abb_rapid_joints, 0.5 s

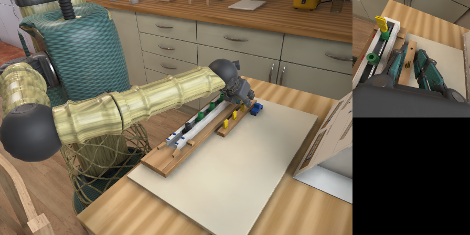R joints 100 10 85 99 115 43 -23, 586 361 81, -18 68 -71, 97 25 -1, 28. Torso joints 448. Base. Camera 1089 -270 587, -67 45 -59, 60 79 -8
MoveAbsJ [99.7,9.7,85.1,99.5,115.1,43.0,-22.7], vmax, fine, tool0;
g_MoveTo 28.0;
Set_torso [448.1];
Set_base [0.0,0.0,0.0];

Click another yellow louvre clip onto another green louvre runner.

MoveAbsJ [99.1,9.7,84.5,99.7,114.3,42.3,-22.7], vmax, fine, tool0;
